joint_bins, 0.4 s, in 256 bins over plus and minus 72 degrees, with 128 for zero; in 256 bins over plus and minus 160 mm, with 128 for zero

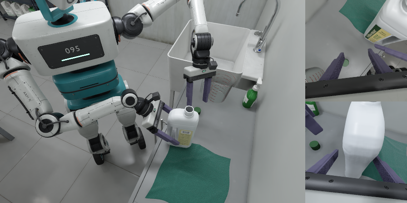R joints 54 -12 -82 83 -157 59 40, 424 304 112, 43 63 -64, 83 -56 0, 111. L joints 38 114 -52 128 -82 48 23, 350 432 166, 34 -11 -94, 5 -99 13, 75. Torso joints 390. Camera 752 91 783, -60 19 -78, 35 94 -4

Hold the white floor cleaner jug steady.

128 128 128 127 128 127 128 141 112 112 134 114 116 149 162 149 128
